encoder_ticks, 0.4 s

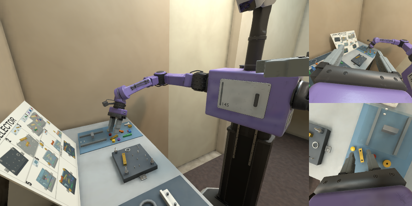R joints 100 86 72 98 -69 -65 -170, 538 -461 48, 43 15 -89, 31 -95 0, 36. L joints 149 84 55 126 -12 -37 140, 446 145 402, 39 -92 -9, -92 -39 -3, 94. Torso joints 715. Base. Camera 822 230 429, -61 -73 -31, -76 65 -2
3189,3026,2866,3166,1262,1307,118,36,3743,3004,2679,3481,1917,1624,3645,94,715,0,0,2048

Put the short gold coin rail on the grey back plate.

3170,3022,2845,3161,1243,1354,100,24,3743,3004,2679,3481,1917,1624,3645,94,715,0,0,2048
